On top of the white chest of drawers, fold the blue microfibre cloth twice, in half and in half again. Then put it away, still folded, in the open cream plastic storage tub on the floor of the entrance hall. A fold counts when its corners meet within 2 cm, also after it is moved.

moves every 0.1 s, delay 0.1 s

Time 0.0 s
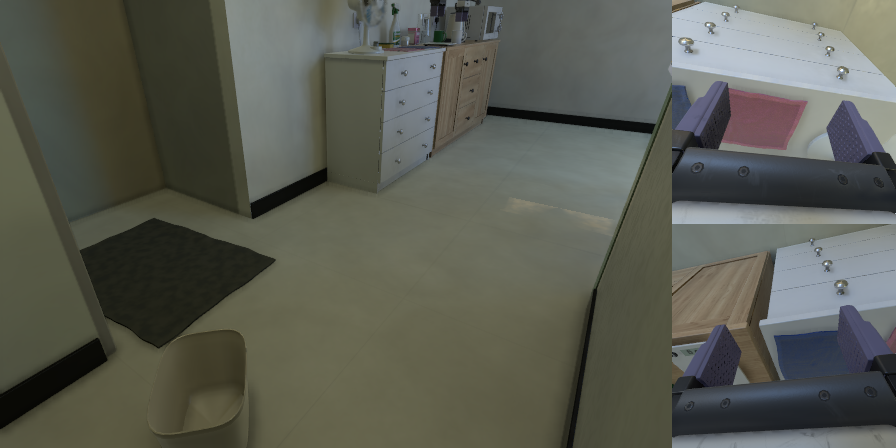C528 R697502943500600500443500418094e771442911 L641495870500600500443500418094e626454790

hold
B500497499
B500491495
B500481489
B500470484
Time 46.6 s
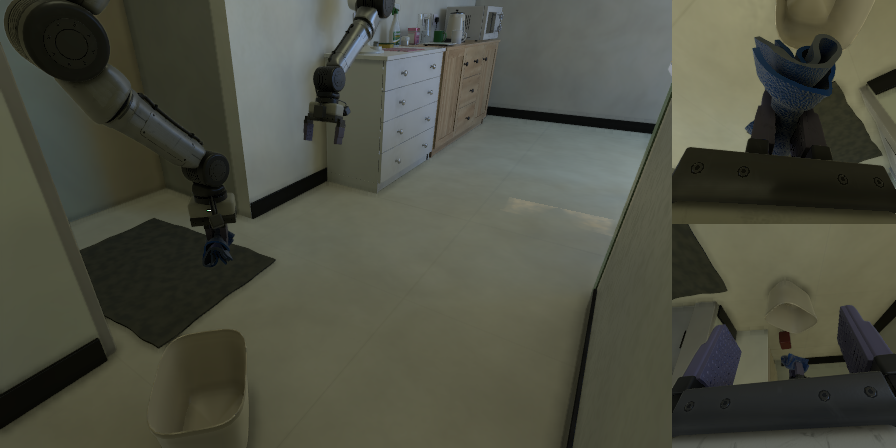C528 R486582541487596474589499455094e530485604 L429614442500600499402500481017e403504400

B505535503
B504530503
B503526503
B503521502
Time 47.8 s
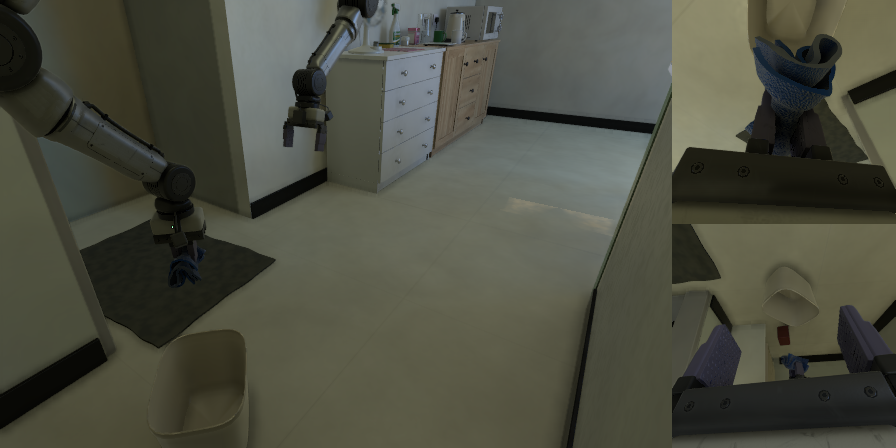C528 R474582525488596474590499456094e516485587 L418614426501600500402500480017e391504381

hold
hold
hold
hold
R500502500 L500502500
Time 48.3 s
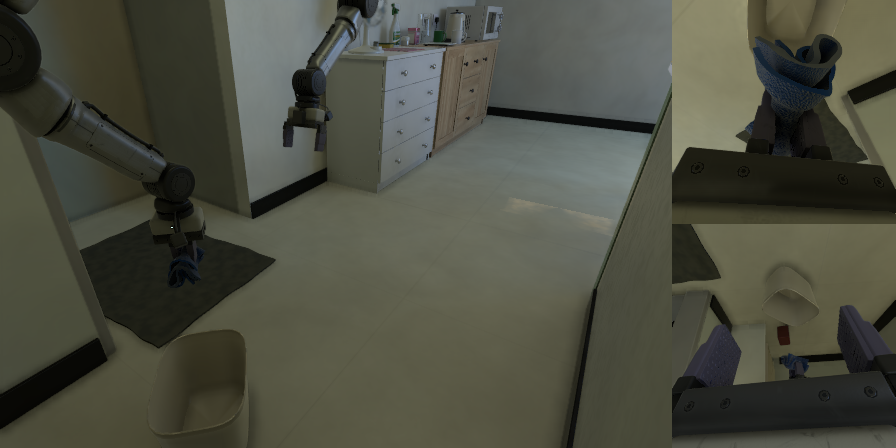C528 R474582525488596474590499456094e516485587 L418614425501600500402500480017e391504381

R500505500e500505500 L500505500e500505500
R500508500e500509500 L500508500e500509499
R500512500e500513501 L500512500e499513499
R500515500e500515500 L500515500e500515499
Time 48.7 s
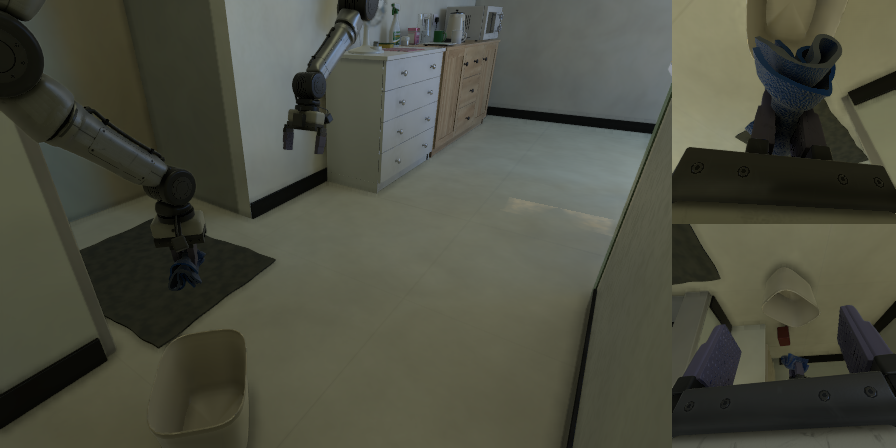C528 R474585525488596474590499456094e516487587 L418616425500600500402500480017e391506381

R500519500e500519500 L500518500e500519500
R500521500e500521500 L500521500e501521500
R500525500e500523499 L500525500e502523501
R500526500e499524498 L500527500e503524502
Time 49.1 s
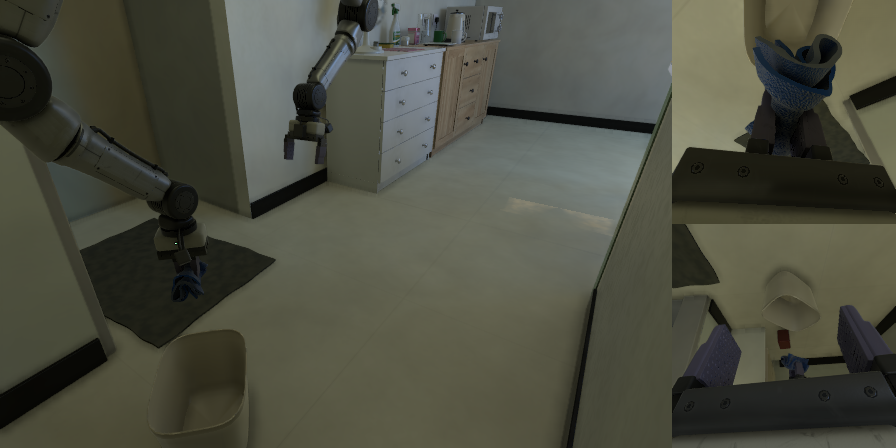C528 R474592525488596474590499456094e516494587 L418623425500600500402500480017e391514381

R500525500e499523499 L500525500e502523501
R500523500e500523500 L500523500e501522500
R500521500e500522500 L500521500e500522499
R500521500e500522500 L500521500e500522499
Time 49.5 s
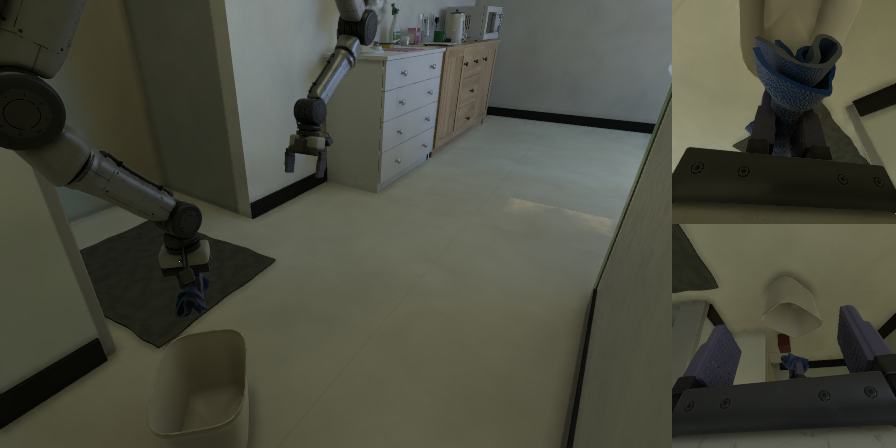C528 R474603525488596474590499456094e515504586 L418635425501600500402500480017e392523382

R500521500e500522500 L500521500e500522499
R500522500e500522500 L500522500e500522500
R500523500e500522500 L500523500e500522500
R500522500e500522500 L500522500e500522500
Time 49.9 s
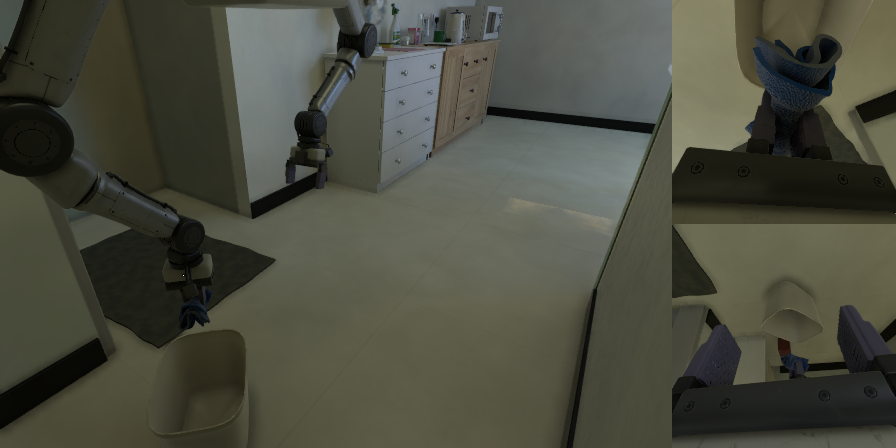C528 R474611525488596474590499456094e516513586 L418643425501600499402500480017e392532382

R500522500e500522500 L500522500e501522500
R500521500e500521500 L500521500e500521499
R500521500e500521500 L500521500e500521499
R500521500e500521500 L500520500e500521499
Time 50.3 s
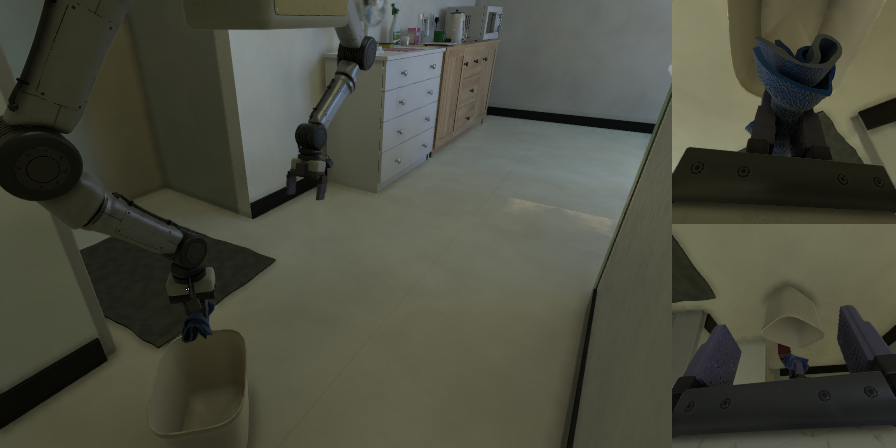C528 R474621525488596474590499456094e515522586 L418653425501600500402500480017e392541382

R500521500e500521500 L500520500e500521499
R500521500e500521500 L500521500e500521499
R500521500e500521500 L500521500e500522499
R500522500e500522500 L500523500e501522500
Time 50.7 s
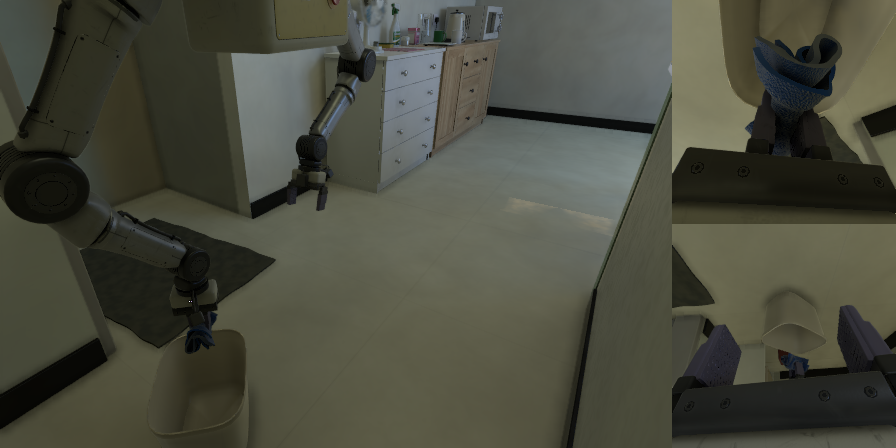C528 R474630525488596474590499456094e515530586 L418661425501600500402500480017e392550382

R500522500e500522500 L500522500e501522500
R500521500e500521500 L500521500e500522500
R500521500e501521500 L500520500e500521499
R500520500e500521500 L500520500e500521499
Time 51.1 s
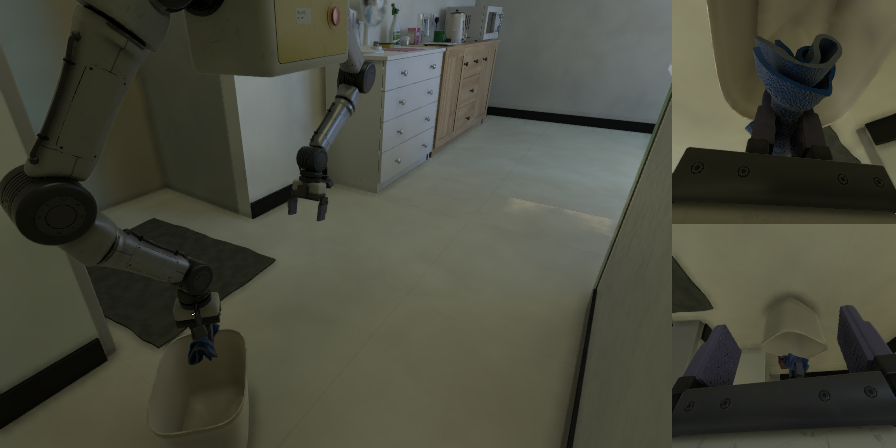C528 R474639525488596474590499456094e515539586 L418670425501600500402500480017e392559382

R500522500e500522500 L500522500e501522500
R500521500e500521500 L500522500e500522500
R500522500e500522500 L500522500e500522500
R500522500e500522500 L500522500e500522500
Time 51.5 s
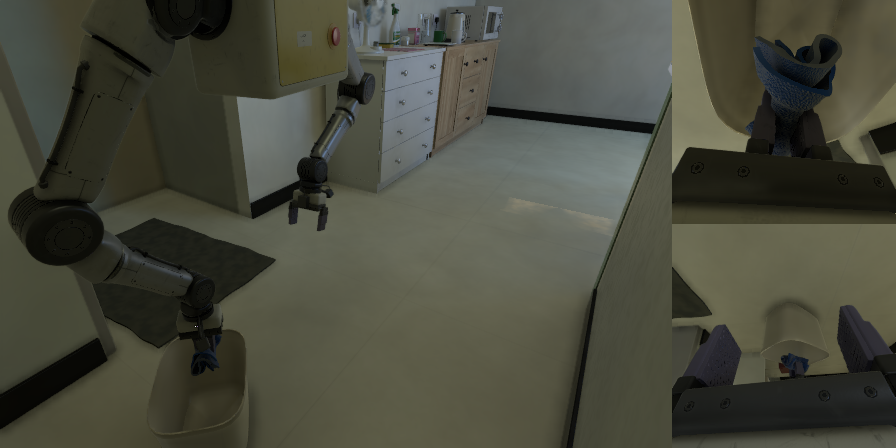C528 R474648525488596474590499456094e516548586 L418679425501600500402500480017e392568382

R500523500e500522500 L500522500e501522500
R500520500e500521500 L500520500e500521499
R500521500e500521500 L500521500e500522499
R500521500e500522501 L500522500e500522499
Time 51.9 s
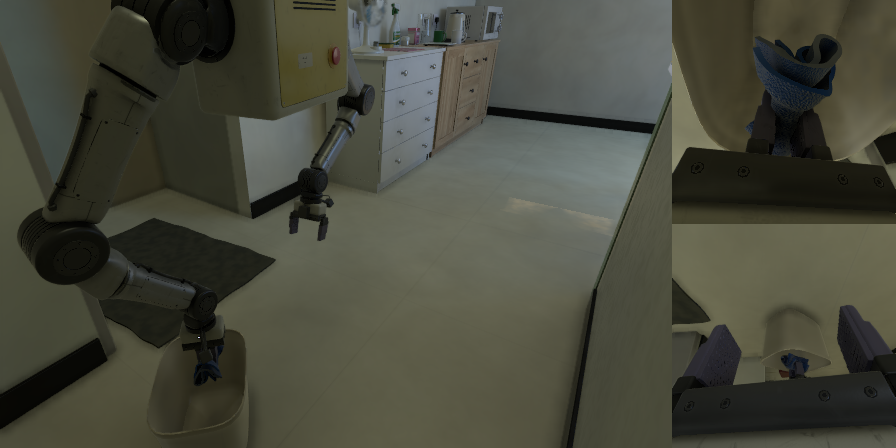C528 R474656525488596474590499456094e516557586 L418688425501600500402500480017e392577382

R500523500e500523500 L500523500e501523500
R500523500e500522500 L500522500e500522500
R500523500e500522500 L500522500e501522500
R500521500e500521500 L500521500e500521499
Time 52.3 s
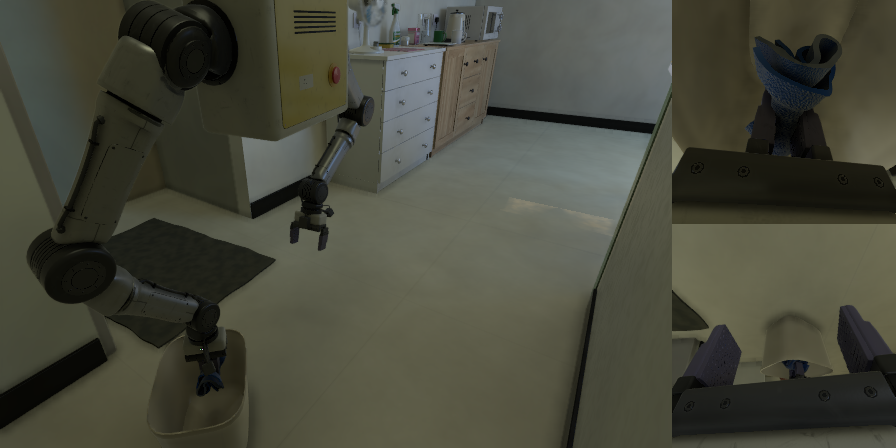C528 R474666525488596474590499456094e516566586 L418697425501600500402500480017e392586382

R500520500e500521500 L500521500e500521499
R500520500e501520501 L500520500e500521499
R500519500e501520501 L500518500e499520498
R500515500e501518502 L499515500e498519496
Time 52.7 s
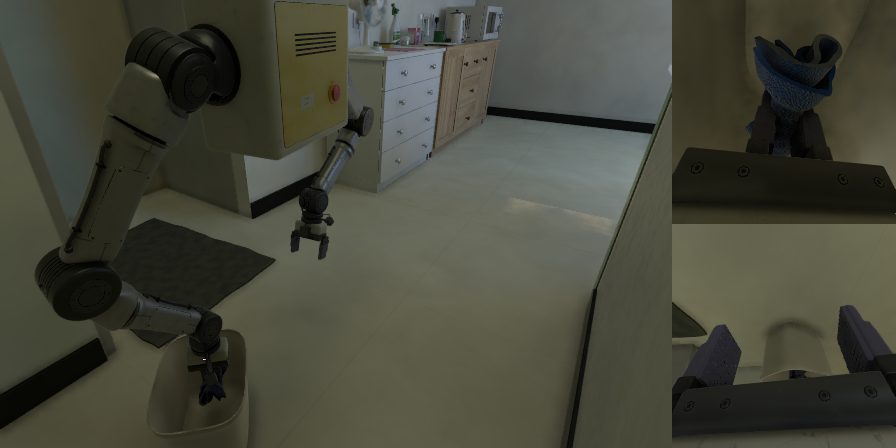C528 R474674525488596474590499456094e516575586 L418706425501600500402500480017e392595382

R500511500e501514502 L499512500e498514497
R500508500e500509501 L499508500e499509499
R500505500e500504500 L500504500e501504500
hold
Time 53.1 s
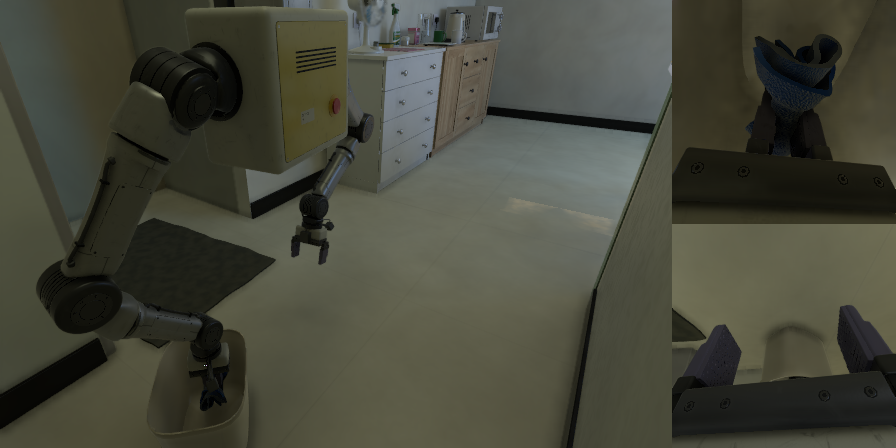C528 R474678525488596474590499456094e516581587 L418710425500600500402500480017e391600381

hold
hold
L500510494
L500519488
L501528482
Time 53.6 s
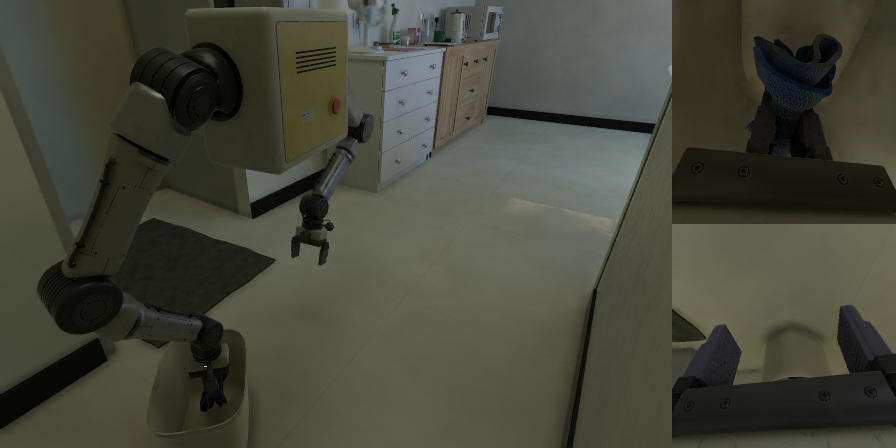C528 R474679525488596474590499456094e516581587 L418711425501600500402500480017e392601381

L501533481
L501536487501500501500
L500535494
L500529499500500500500
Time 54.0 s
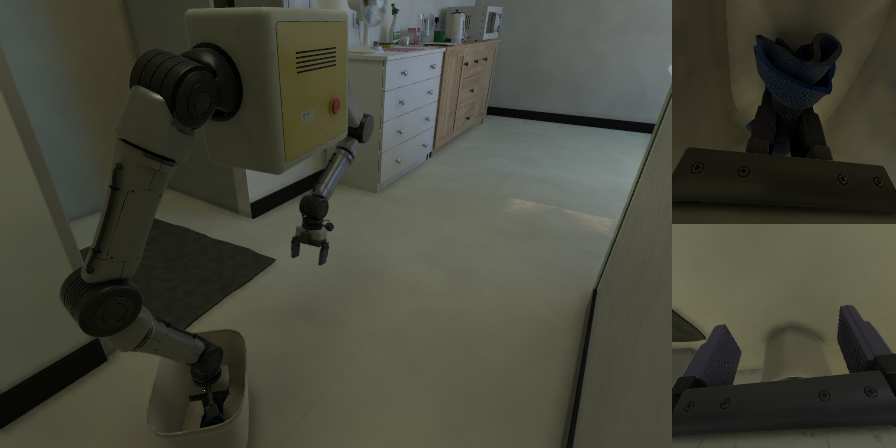C528 R474679524488596474590499456094e516581587 L418724418500600500402500481017e399606384

L500522500
L500512500
hold
hold
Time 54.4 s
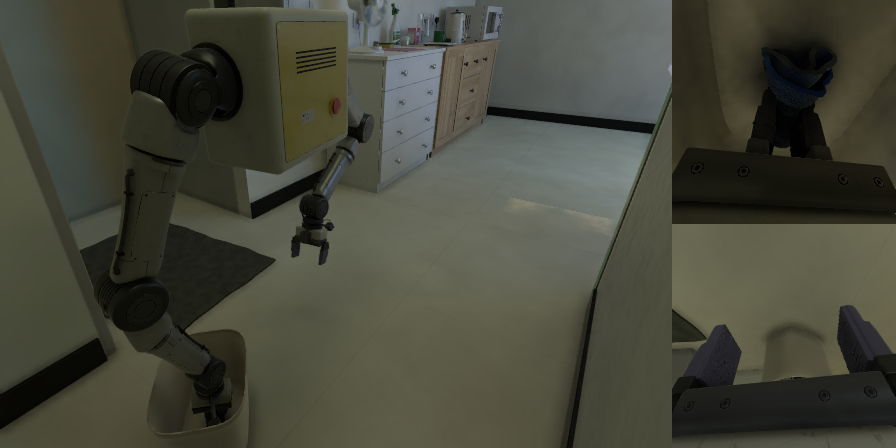C528 R474679525488596474590499456094e516581587 L418734418500600500402500481017e405611392

hold
L499500500
hold
hold
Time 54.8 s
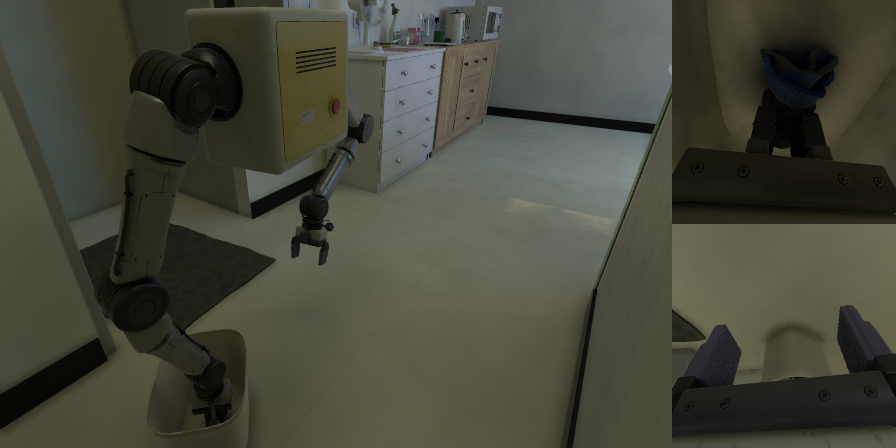C528 R474679524488596474590499456094e516581587 L418734417500600500402500481017e405611392

L500501501
hold
hold
hold
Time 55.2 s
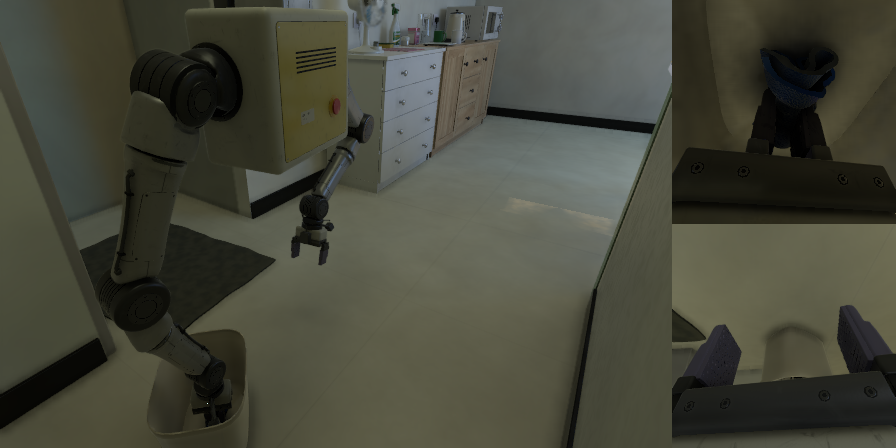C528 R474679525488596474590499456094e516581587 L418734417500600500402500481017e405611393

hold
L500501500
L499503499500499501500
L500504499
L500505500
L500506500
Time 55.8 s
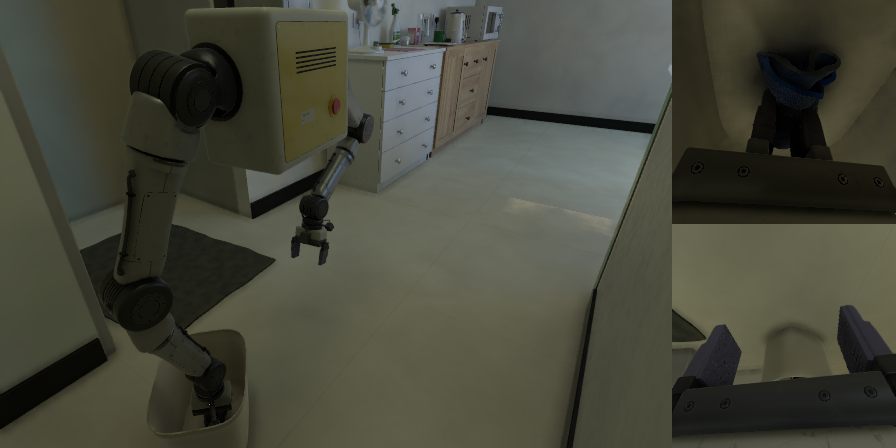C528 R474679525488596474590499456094e516581587 L418735417500600500402500481017e406611393

L500506501500499500500
L500506500
L499507500
L500500500500500500500
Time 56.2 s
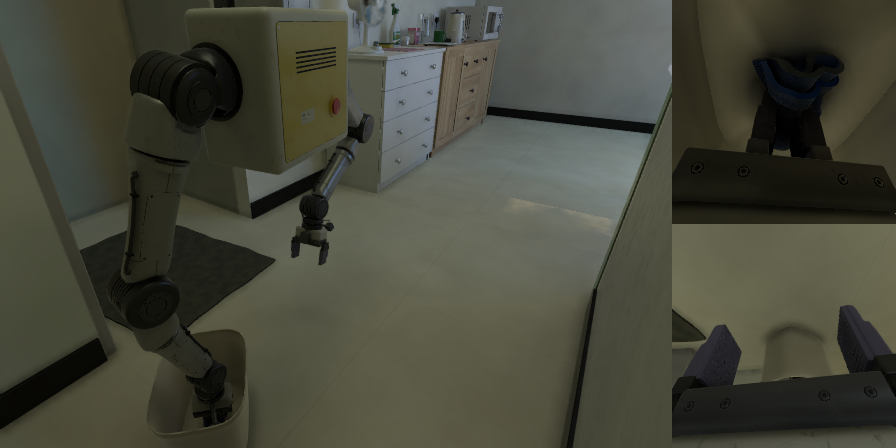C528 R474679525488596474590499456094e516581587 L418737417500600500402500481017e408612396

hold
hold
L500501500500499500500
L500501500
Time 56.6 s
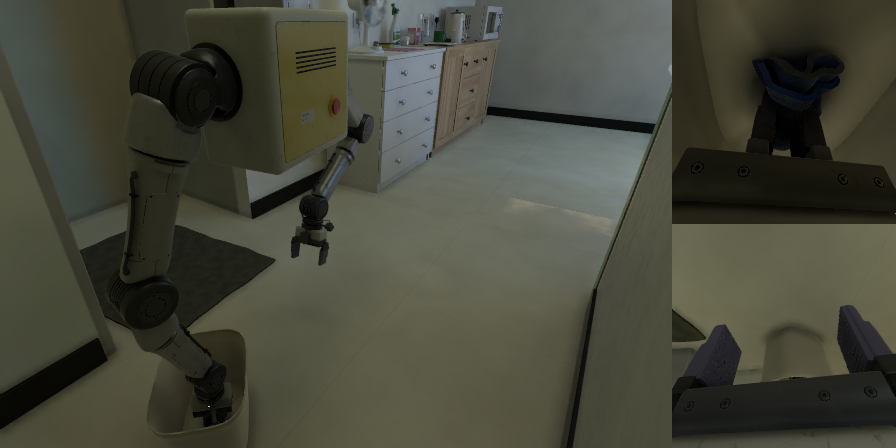C528 R474679525488596474590499456094e516581587 L418737417500600500402500481017e408612395

hold
L500501500500499500540
L500500500500499500540
L500501500500499500540
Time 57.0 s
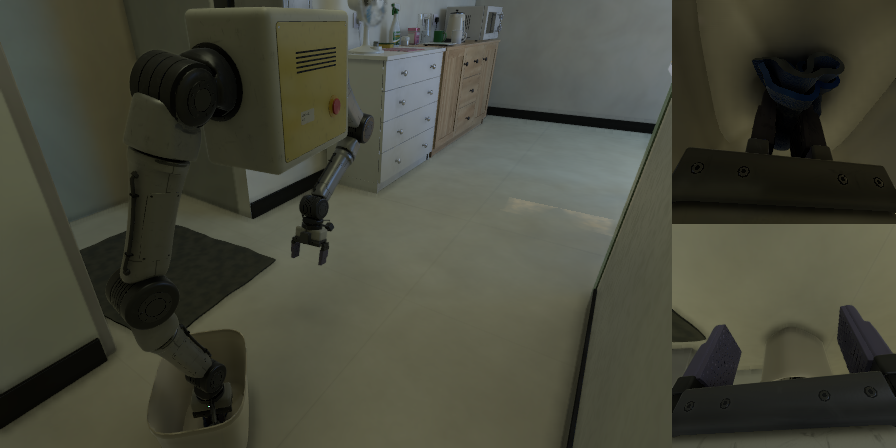C528 R474679525488596474590499456094e516581587 L418737417500600500402500480017e408612395

L500501500500499500540
L501501501500500500534
hold
hold
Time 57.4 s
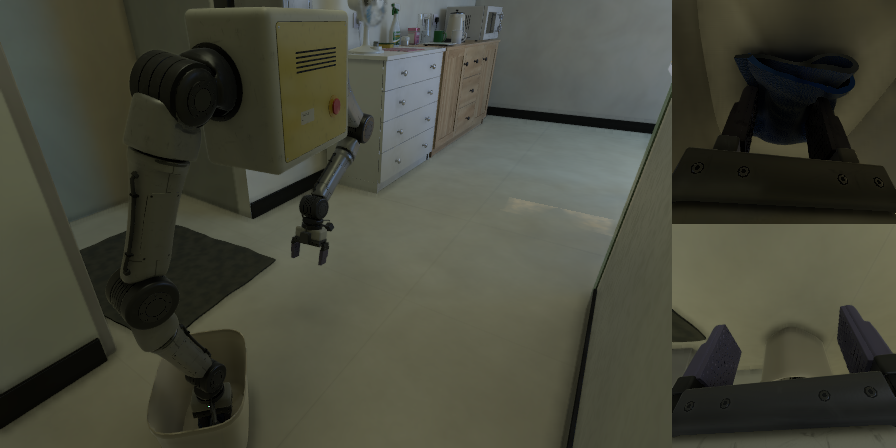C528 R474679525488596474590499456094e516581587 L418737417500600500402500480053e408612395

hold
hold
L500496500
L500489500500500500504
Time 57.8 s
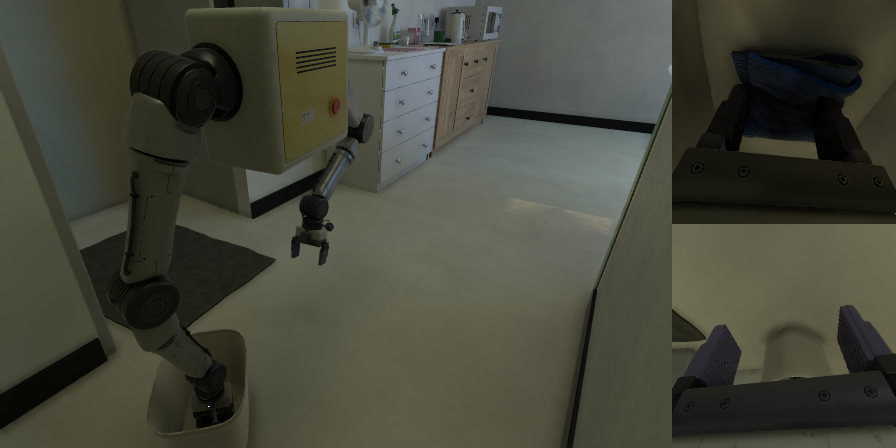C528 R474679525488596474590499456094e516581587 L418737417500600500402500480064e408612395

L500479498498500500500
L500469495496500499508
L501460491493500499500
L502456486490500498511e471478475
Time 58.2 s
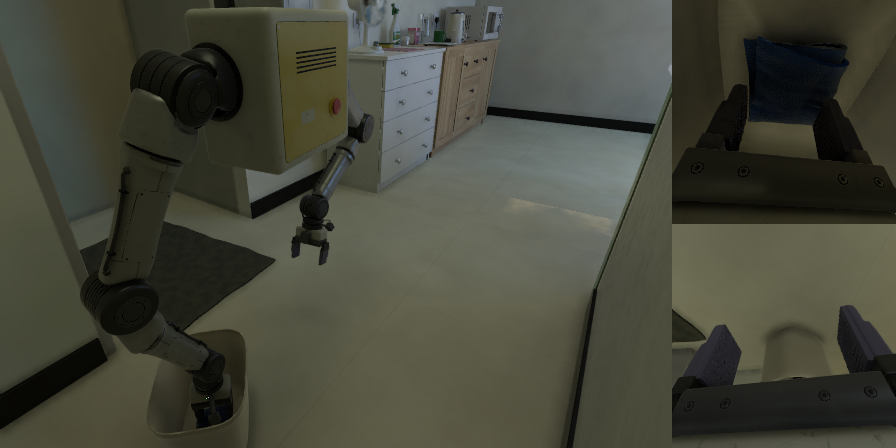C528 R474679525488596474590499456094e516581587 L418727416501600496402500480069e402608388

L502459486488500498500
L502466488489500497500
L503477493493500498500
hold
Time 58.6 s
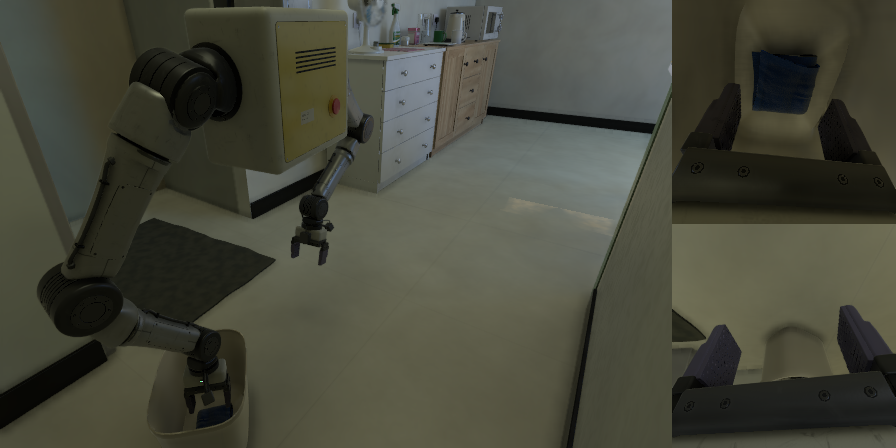C528 R474679525488596474590499456094e516581587 L419711411503598482402500480075e393601379

hold
hold
hold
R499498500 L499498500
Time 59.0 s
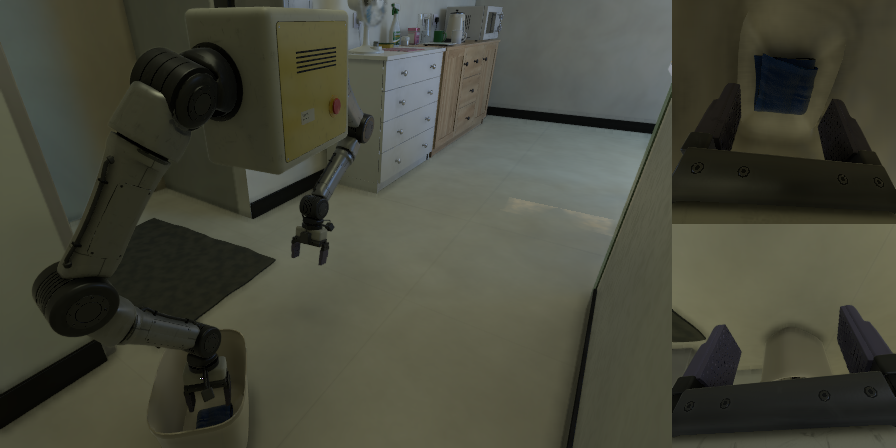C528 R474679525488596474590499456094e516581587 L419710411504598481402500480075e392600378

R500493500e500494500 L499493500e499493500
R500487500e500486500 L500487500e499486501
R500481500e500480500 L501480500e500480501
R500476500e500477501 L500476501e499477499
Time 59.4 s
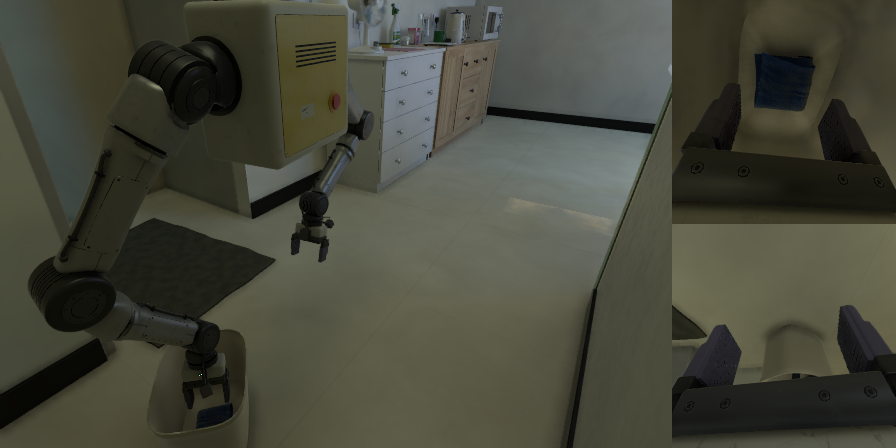C528 R474675525488596474590499456094e516578587 L419706411504598481402500480075e391597378

R500472500e501475502 L499472500e498475497
R500474500e501476501 L499475500e499476498
R500477500e500478500 L500477500e500478500
R500479500e500479500 L501479500e501479501
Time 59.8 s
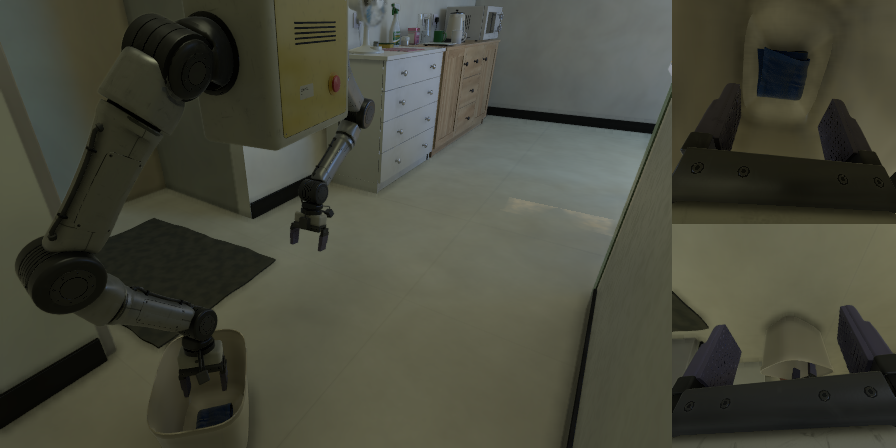C528 R474664525488596474590499456094e516569588 L419696411504598481402500480075e391587377

R500479500e500479500 L501478500e500479500
R500480500e500479499 L500480500e501479501
R500479500e500478500 L499479500e500478501
R500478500e500478500 L500478500e500478501
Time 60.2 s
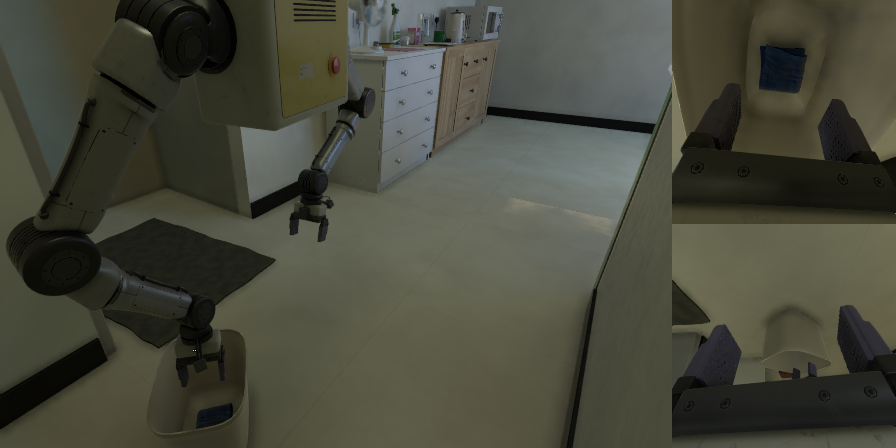C528 R474656525488596474590499456094e516560587 L419687411504598481402500480075e391578377

R500477500e500478500 L500477500e500478500
R500478500e500478500 L500478500e501478500
R500478500e500478500 L500478500e501478500
R500479500e500478500 L500478500e500478501
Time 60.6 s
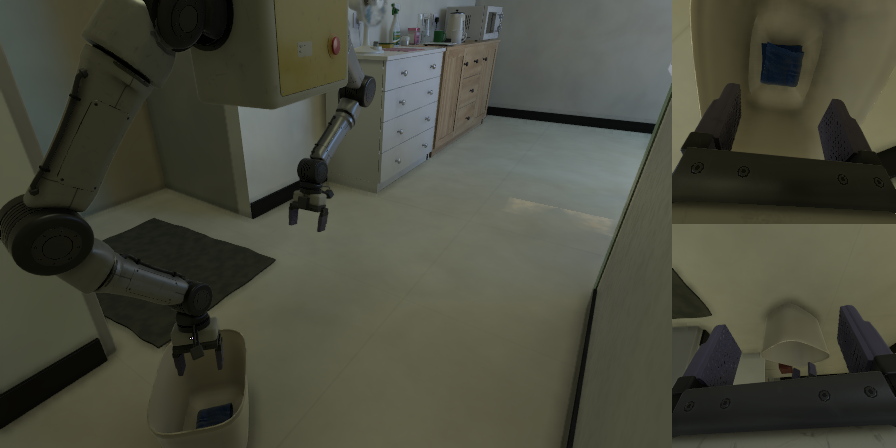C528 R474647525488596474590499456094e516551587 L419679411504598481402500480075e391569377

R500481500e499480499 L500481500e501480502
R500487500e499484498 L500487500e503484504
R500494500
hold
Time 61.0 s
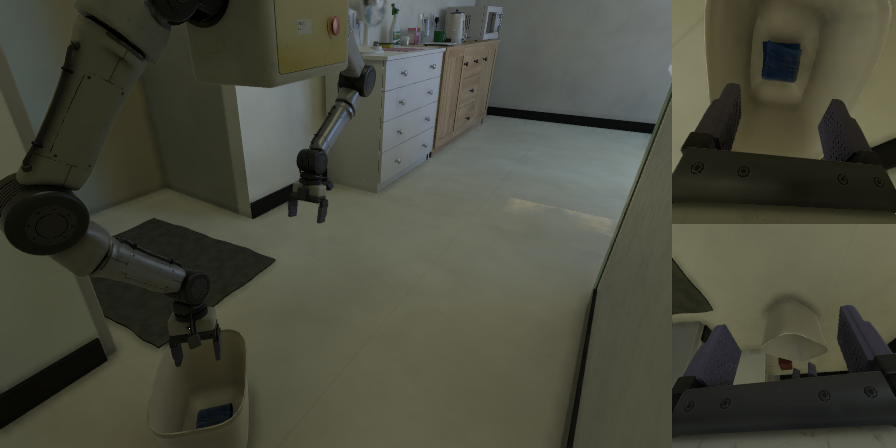C528 R474640525488596474590499456094e516542587 L419671411504598481402500480075e391561378

hold
hold
hold
hold
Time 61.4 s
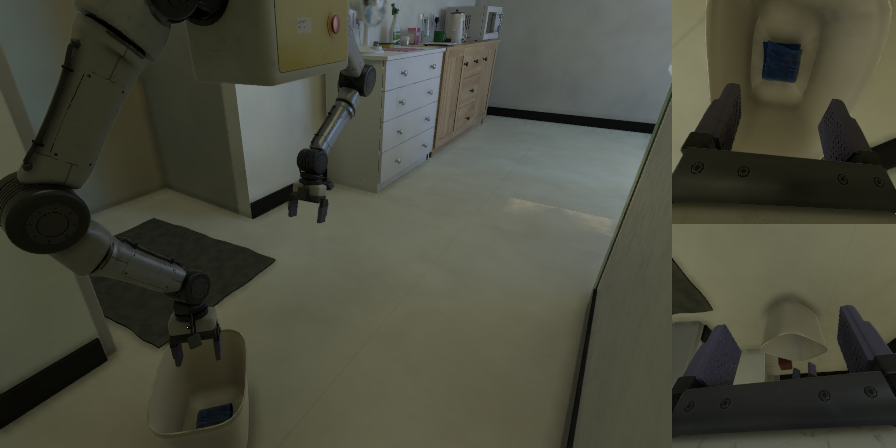C528 R474640525488596474590499456094e516542587 L419671411504598481402500480075e391560378

hold
hold
hold
hold
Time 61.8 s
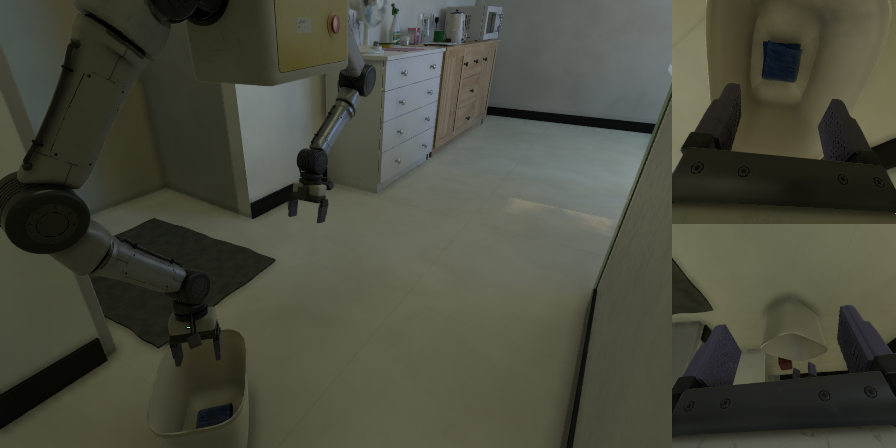C528 R474640525488596474590499456094e516542587 L419671411504598481402500480075e391560378

hold
hold
hold
hold
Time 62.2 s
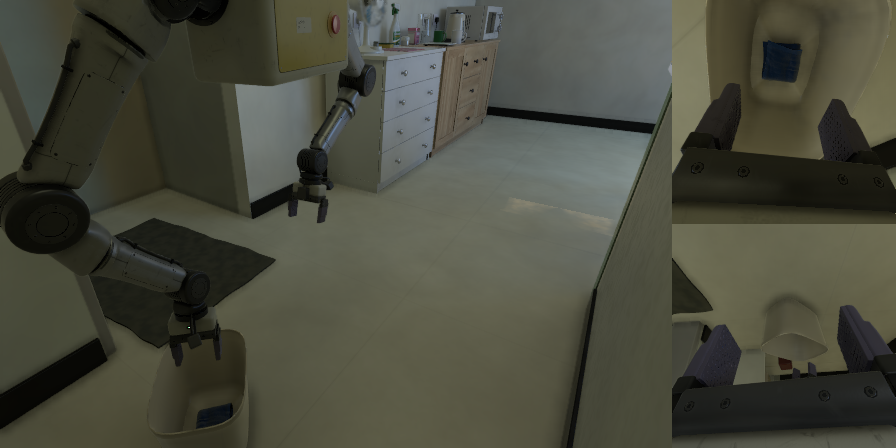C528 R474640525488596474590499456094e516542587 L419671411504598481402500480075e391560378

done
